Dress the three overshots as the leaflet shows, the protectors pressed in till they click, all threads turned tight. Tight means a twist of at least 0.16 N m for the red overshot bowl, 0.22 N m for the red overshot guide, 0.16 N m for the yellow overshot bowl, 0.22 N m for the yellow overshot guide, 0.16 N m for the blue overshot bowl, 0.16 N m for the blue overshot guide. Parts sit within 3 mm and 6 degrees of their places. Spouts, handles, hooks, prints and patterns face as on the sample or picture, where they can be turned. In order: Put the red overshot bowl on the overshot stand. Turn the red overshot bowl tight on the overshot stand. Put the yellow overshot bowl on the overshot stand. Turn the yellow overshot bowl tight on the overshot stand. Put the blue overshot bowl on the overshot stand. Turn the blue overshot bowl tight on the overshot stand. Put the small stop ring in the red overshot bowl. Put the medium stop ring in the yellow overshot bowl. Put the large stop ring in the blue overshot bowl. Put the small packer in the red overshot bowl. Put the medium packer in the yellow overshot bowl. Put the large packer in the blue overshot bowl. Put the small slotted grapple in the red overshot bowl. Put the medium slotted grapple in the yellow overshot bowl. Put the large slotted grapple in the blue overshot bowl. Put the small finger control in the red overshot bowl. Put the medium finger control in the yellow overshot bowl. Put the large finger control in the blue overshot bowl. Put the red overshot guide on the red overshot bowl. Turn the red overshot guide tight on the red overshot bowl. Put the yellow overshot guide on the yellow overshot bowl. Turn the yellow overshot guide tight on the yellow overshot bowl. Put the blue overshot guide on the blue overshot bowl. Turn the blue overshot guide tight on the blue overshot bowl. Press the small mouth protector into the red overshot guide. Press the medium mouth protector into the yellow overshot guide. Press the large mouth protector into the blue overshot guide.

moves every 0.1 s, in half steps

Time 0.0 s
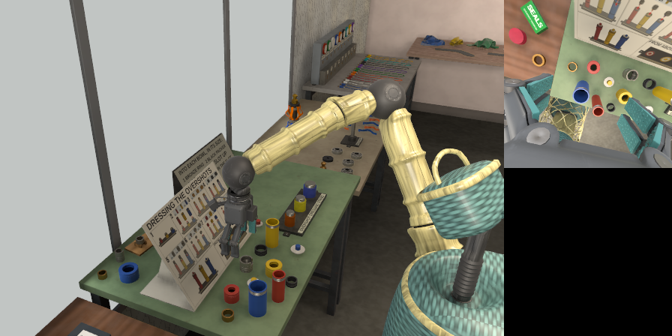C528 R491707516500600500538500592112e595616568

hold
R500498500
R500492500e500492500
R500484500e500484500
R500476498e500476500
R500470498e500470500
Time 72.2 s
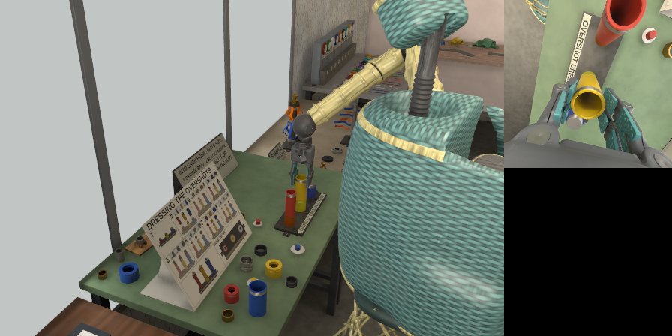C528 R548728646501600500411500547045e646604668

R497500496500602502500e506510501
R497500496500602502500
R497500496500600502500e506510501
R497500496502600502500
R498500498502602502500e506508501
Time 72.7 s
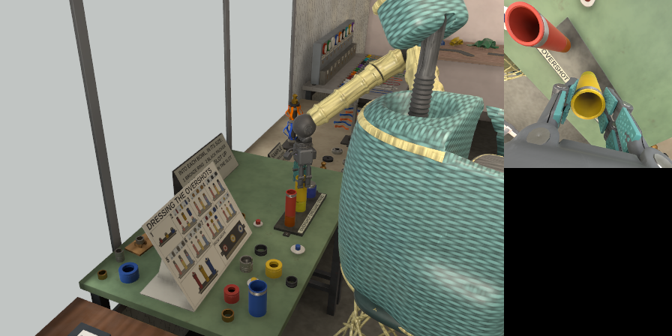C528 R548728646501600500486500599045e647606668

R498500498502602502500
R498500498502600502500e506508501
R498500498502600502500
R498500498502602502500e504508501
R498500498502602500500
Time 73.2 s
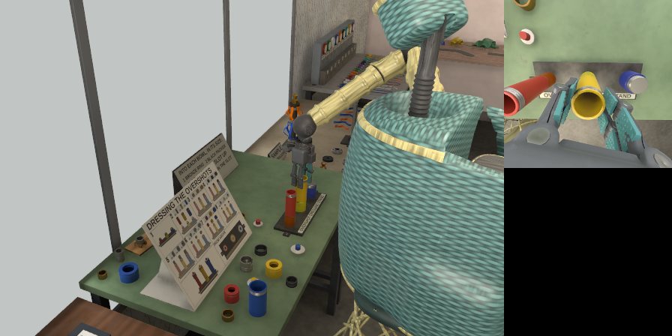C528 R548728646500600500572500569045e648608668

R498500498500600500500e504506501
R498500498500602500500
R498500498502602500500e502508502
R498500498502602500500
R498500498500600500500
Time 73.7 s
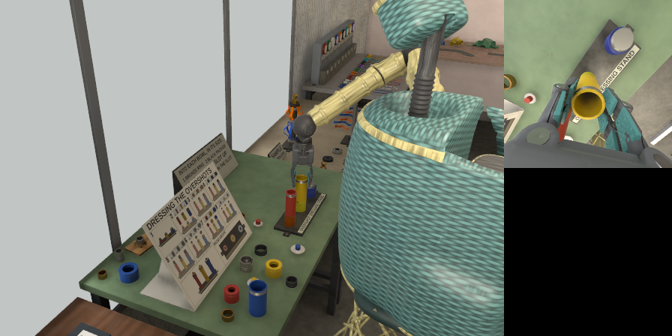C528 R548729646500600500598500482045e649610668

R500500498500600500500e506506501
R500500498500594502500
R500500498500560502500
R500500498500522500500
hold
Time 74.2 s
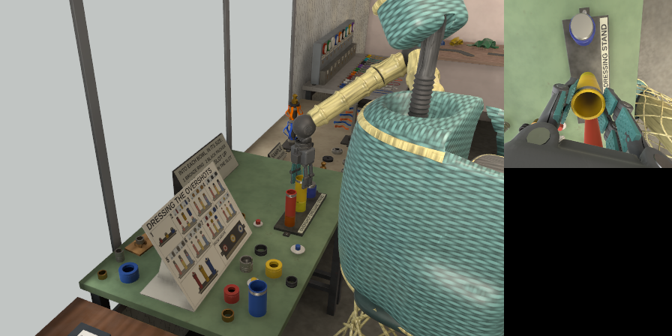C528 R548729646501600500568499427045e649610668

hold
R500500498500500500510
R500500498500500500509
hold
hold
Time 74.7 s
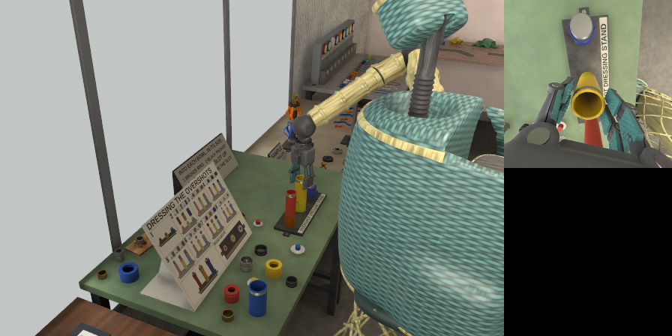C528 R548729646501600500568499427054e649610668

R500498500500494500500
R500498500500458500500
R500498500500418500500e500498500
R498498498500400500500
R500500498500396500500e500496500
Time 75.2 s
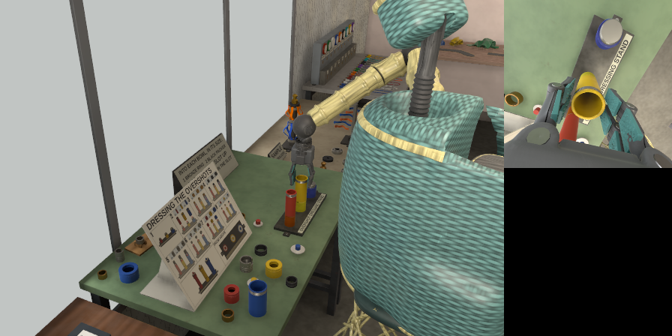C528 R547728646500600500598500478054e649609668

R500500498500396500500
R500500498500396500500e496496499
R498498498500396500500
R500498498500398498500e498496500
R500498500500424498500
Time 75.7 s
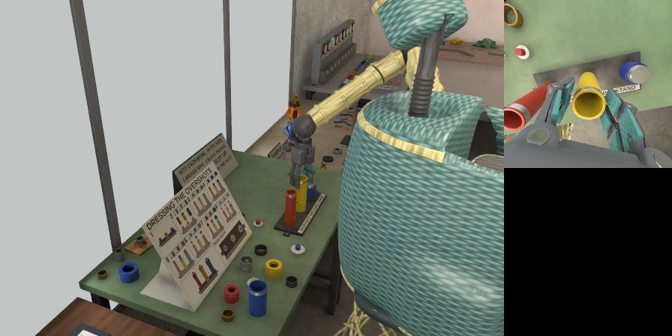C528 R548728646500600500575500566054e648608668

R500500500500464500500
hold
R500500498500500500482
hold
hold
